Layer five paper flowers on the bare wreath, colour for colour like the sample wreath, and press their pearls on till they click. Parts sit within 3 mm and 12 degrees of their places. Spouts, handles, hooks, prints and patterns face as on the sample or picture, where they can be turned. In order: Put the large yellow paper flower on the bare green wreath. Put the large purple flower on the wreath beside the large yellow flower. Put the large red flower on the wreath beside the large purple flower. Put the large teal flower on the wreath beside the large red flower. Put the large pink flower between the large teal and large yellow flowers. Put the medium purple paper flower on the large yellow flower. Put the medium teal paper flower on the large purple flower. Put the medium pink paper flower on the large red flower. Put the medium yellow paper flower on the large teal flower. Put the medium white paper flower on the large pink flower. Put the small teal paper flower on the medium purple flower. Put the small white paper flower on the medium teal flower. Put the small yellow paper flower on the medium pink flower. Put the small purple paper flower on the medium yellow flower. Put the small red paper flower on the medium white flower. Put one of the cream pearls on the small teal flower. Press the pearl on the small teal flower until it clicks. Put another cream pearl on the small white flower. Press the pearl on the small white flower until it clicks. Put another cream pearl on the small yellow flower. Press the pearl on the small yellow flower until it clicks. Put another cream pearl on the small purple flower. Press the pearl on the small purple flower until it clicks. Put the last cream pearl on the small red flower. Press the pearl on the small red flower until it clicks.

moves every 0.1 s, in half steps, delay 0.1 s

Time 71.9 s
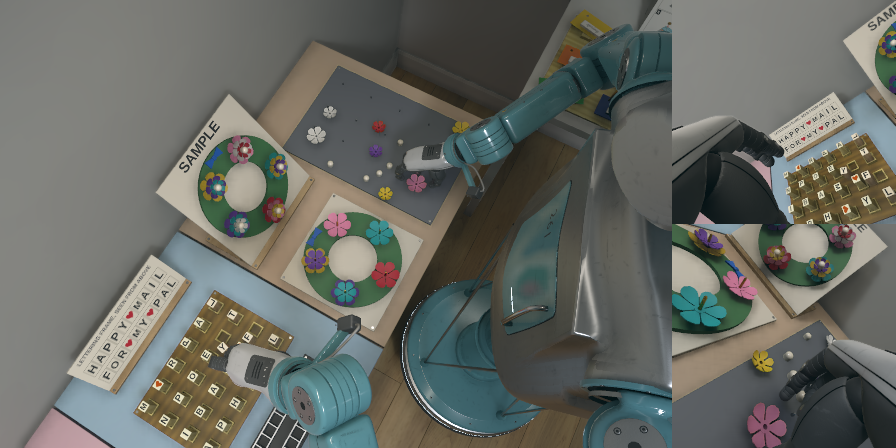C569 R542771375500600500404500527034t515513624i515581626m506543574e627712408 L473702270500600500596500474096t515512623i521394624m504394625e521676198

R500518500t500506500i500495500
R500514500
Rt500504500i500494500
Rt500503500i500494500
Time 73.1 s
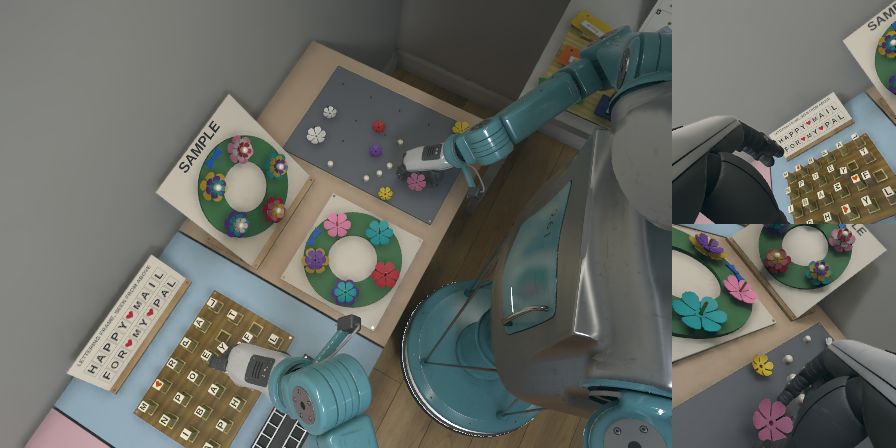C569 R541767373499600500403499526024t515519625i515574626m506543571e625714407 L473702271500600500596500474096t515512623i521394624m504394625e521676198

R468474414500488500500
R463488400500486500500
R462496398500484500500e436544436
R464498399500484500500e436536436
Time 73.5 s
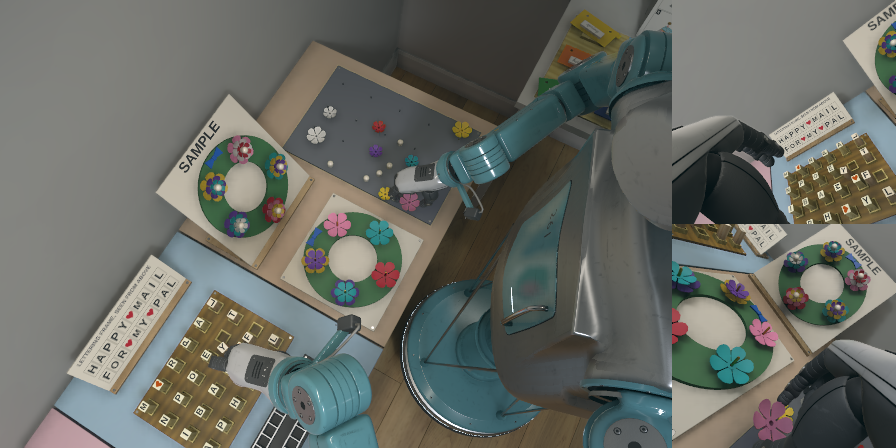C569 R534762354500600500401500517024t515519625i515574626m507543570e614724395 L473702270500600500596500474096t515512623i521394624m504394625e521676198

R463498400500484500500e440530433
R465500406498486499500e446522434
R469502415498488499500t500503499i501496499e451516441
R475504431500490500500
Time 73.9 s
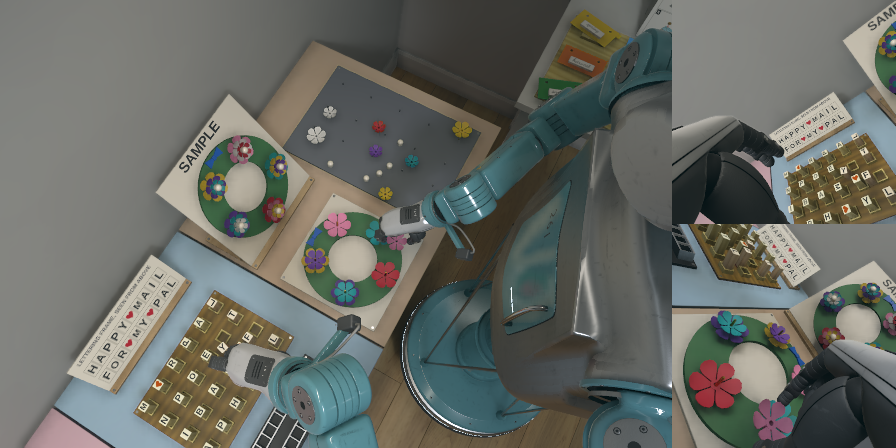C569 R527762334500600500400500506024t515519625i515573625m507543570e602729381 L473702270500600500596500474096t515512623i521394624m504394625e521676198

R480506447500492500500
R489510465499494502500
R494510481
R498508495
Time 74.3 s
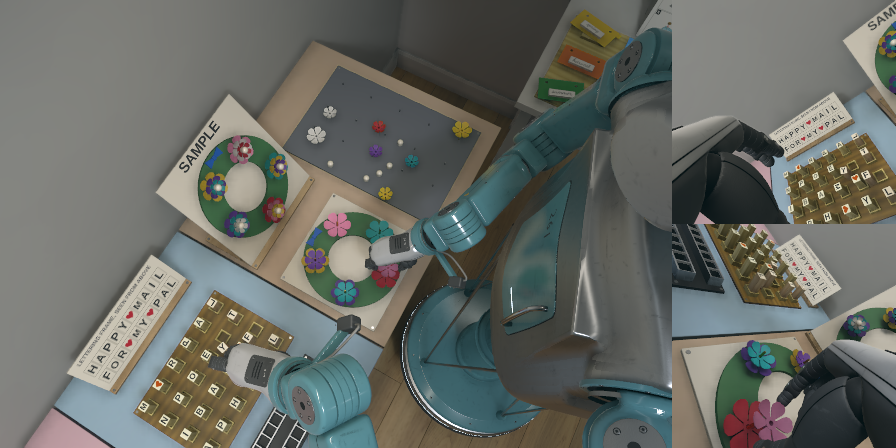C569 R523763324500600500400500501023t515519624i516572625m507543570e598730375 L473702270500600500596500474096t515512623i521394624m504394625e521676198

hold
R500500500
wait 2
R500502500
R500504500
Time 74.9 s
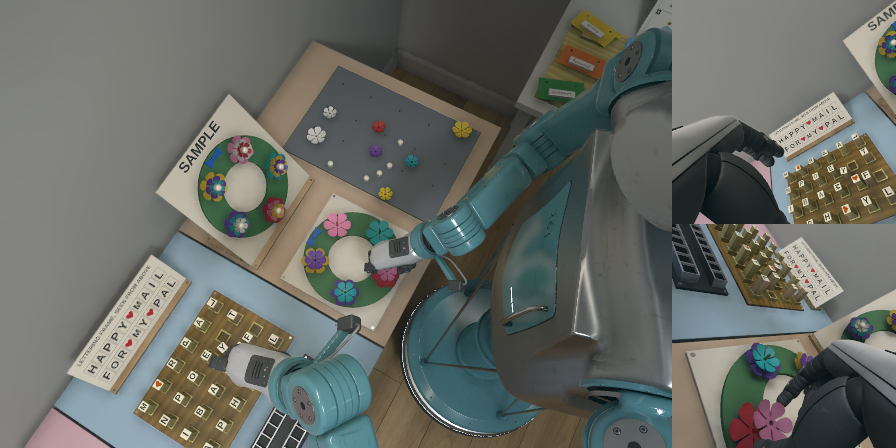C569 R523764324499600500400499501022t515520624i516572625m507543570e598730375 L473702270500600500596500474096t515512623i521394624m504394625e521676198

R500508500
R500508500
R500508500
R500510500
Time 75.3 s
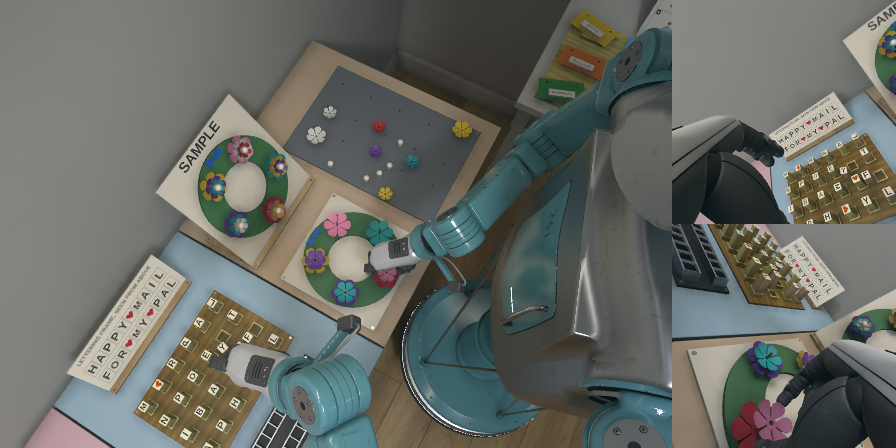C569 R523765324499600500400499501022t515520624i516572625m507543570e598730375 L473702270500600500596500474096t515512623i521394624m504394625e521676198

R500512500
R500514500
R500514500
R502512501
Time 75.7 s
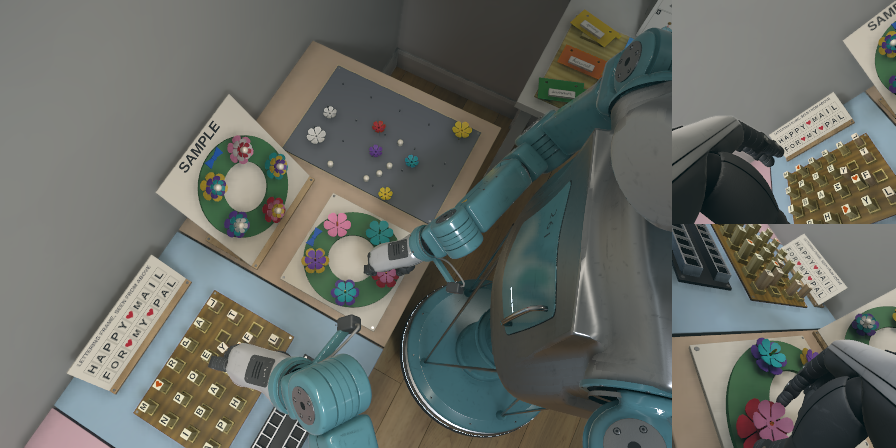C569 R523768324499600500400499501022t515520624i516572625m507543570e599730375 L473702270500600500596500474096t515512623i521394624m504394625e521676198

hold
R500502500
hold
hold
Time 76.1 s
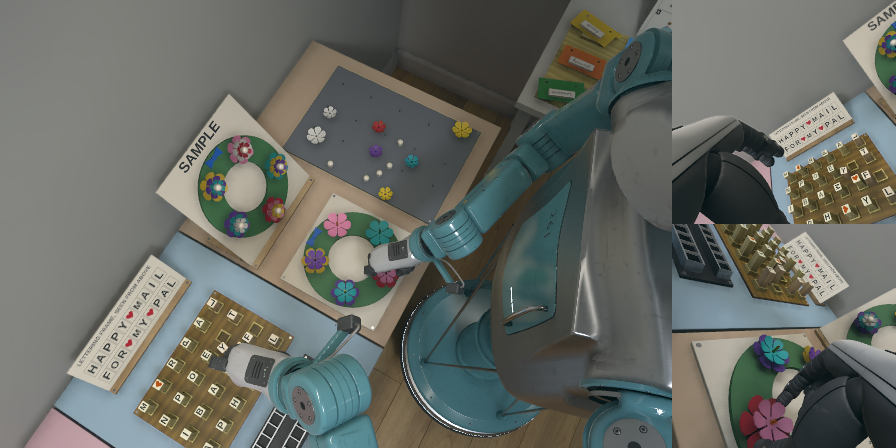C569 R523769324499600500400499501022t515520624i516572625m507543570e599730375 L473702270500600500596500474096t515512623i521394624m504394625e521676198

hold
Rt500501500i500499500
R500502500t500501500i500501500
Rt500499500
R500502500t500498500i500502500
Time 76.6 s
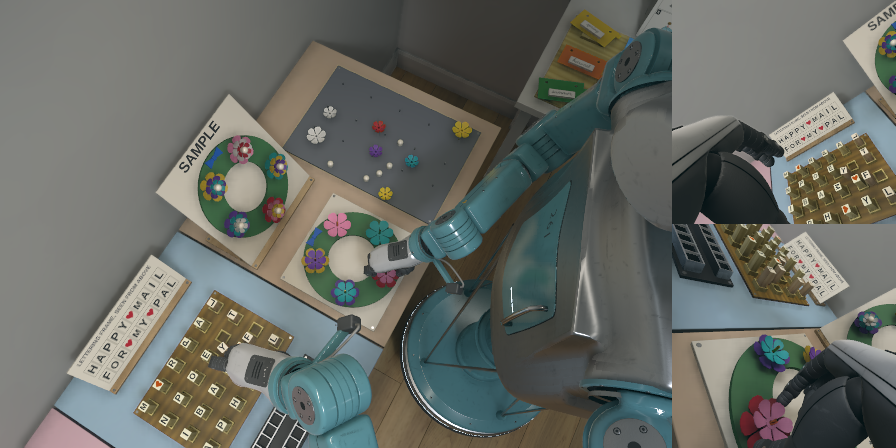C569 R523769324499600500400499501023t515520624i516573625m507543570e599730375 L473702270500600500596500474096t515512623i521394624m504394625e521676198

R500500500t500497500i500502500
R500496500t500496500i500503500
R501484503t500495500i500506500m500500502
R506472510500504500500t500495500i500506500m500500503
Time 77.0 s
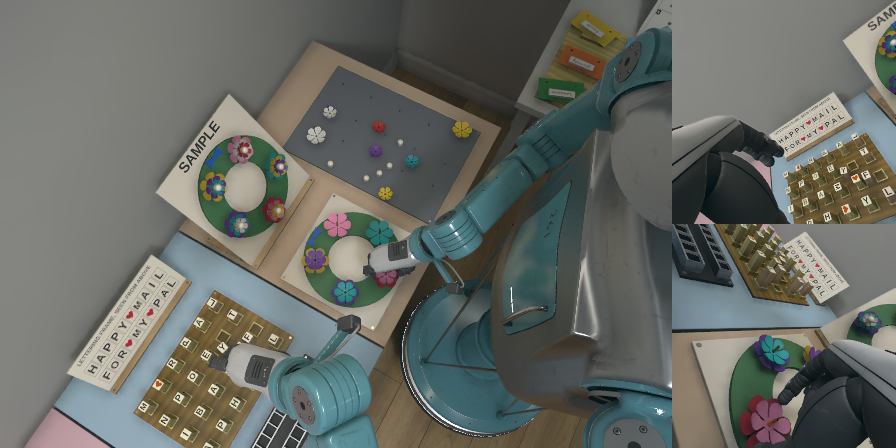C569 R523769324500600500400500501028t515517624i516575625m507543570e599730375 L473702270500600500596500474096t515512623i521394624m504394625e521676198

R520468535501514498500
R535468563501524498500m500500502e535496532
R547478585500530500500e553492545
R552490596500536500500e566488547
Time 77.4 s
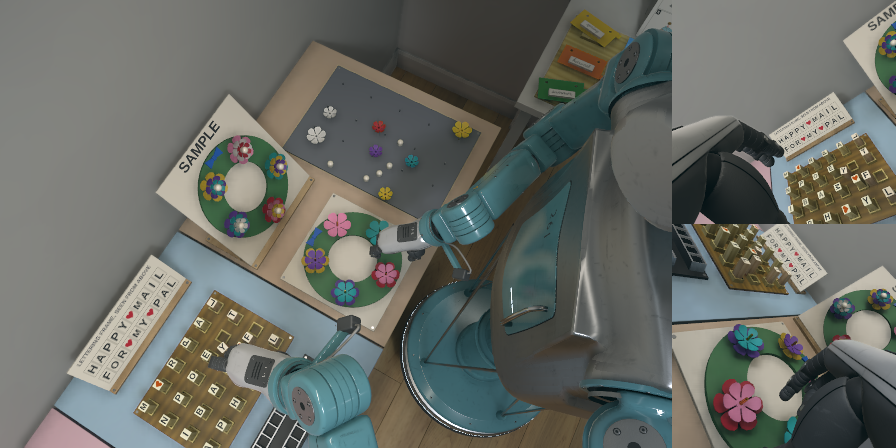C569 R530762335500600500401500516034t515513624i516580625m506543574e606729381 L473702270500600500596500474096t515512623i521394624m504394625e521676198

R555498600500538500500
R556500601500538500500
R556502601501538498500
R554502602501538498500
